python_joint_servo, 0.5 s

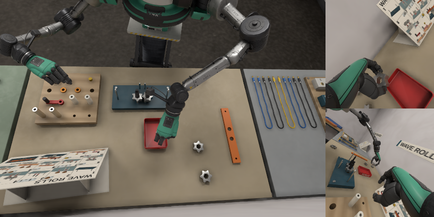R joints 18 42 16 94 105 -93 -61, 447 -313 218, 17 48 -86, 29 81 51, 19, tips 15 23 124, 15 71 126, 6 43 74, -10 40 66, -22 39 60. L joints 109 36 -121 94 67 -45 62, 586 111 144, 1 0 -100, -98 18 -1, 38, tips 15 -21 124, 24 -76 126, 6 -71 125, -11 -42 56, -22 -42 51. Torso joints 322. Base. Camera 817 74 924, -41 3 -91, -13 99 9
right.servo_j([0.312, 0.735, 0.282, 1.638, 1.831, -1.627, -1.058])
right.gripper.move(0.019)
right.move_thumb(0.015, 0.023, 0.124)
right.move_index(0.015, 0.071, 0.126)
right.move_middle(0.006, 0.043, 0.074)
right.move_ring(-0.010, 0.040, 0.066)
right.move_little(-0.022, 0.039, 0.060)
left.servo_j([1.911, 0.620, -2.108, 1.637, 1.176, -0.783, 1.086])
left.gripper.move(0.038)
left.move_thumb(0.015, -0.021, 0.124)
left.move_index(0.024, -0.076, 0.126)
left.move_middle(0.006, -0.071, 0.125)
left.move_ring(-0.011, -0.042, 0.056)
left.move_little(-0.022, -0.042, 0.051)
torso.move(0.322)
base.move(0.000, 0.000, 0.000)

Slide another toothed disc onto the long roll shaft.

right.servo_j([0.312, 0.736, 0.284, 1.642, 1.832, -1.628, -1.055])
right.move_thumb(0.015, 0.022, 0.124)
right.move_index(0.014, 0.071, 0.126)
right.move_ring(-0.010, 0.040, 0.065)
right.move_little(-0.021, 0.039, 0.059)
left.servo_j([2.056, 0.630, -2.072, 2.043, 1.089, -1.085, 1.515])
left.gripper.move(0.023)
left.move_thumb(0.017, -0.040, 0.120)
left.move_index(0.022, -0.063, 0.123)
left.move_middle(0.006, -0.064, 0.123)
left.move_ring(-0.011, -0.043, 0.056)
torso.move(0.321)
